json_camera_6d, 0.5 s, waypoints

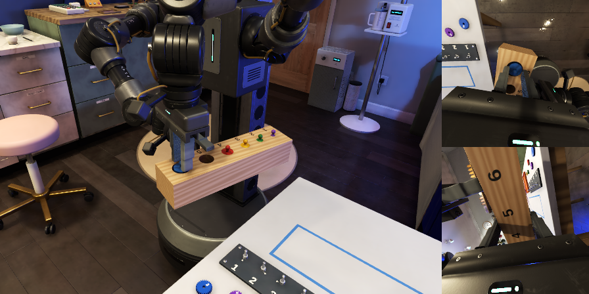R -28 27 684, 55 48 -69, -1 82 57, 61. L -73 24 600, -5 84 55, -57 -47 67, 26. Camera 482, 3 -86 -51
{"right": {"position": [-0.028, 0.027, 0.684], "rotation": [-0.835, 0.308, -0.456, -0.006, 0.823, 0.567], "gripper": 0.061}, "left": {"position": [-0.073, 0.024, 0.600], "rotation": [-0.819, 0.280, -0.500, -0.571, -0.473, 0.671], "gripper": 0.026}}

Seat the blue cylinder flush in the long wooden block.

{"right": {"position": [-0.028, 0.024, 0.683], "rotation": [-0.834, 0.316, -0.452, 0.009, 0.827, 0.562], "gripper": 0.050}, "left": {"position": [-0.076, 0.025, 0.600], "rotation": [-0.819, 0.276, -0.503, -0.571, -0.472, 0.672], "gripper": 0.008}}
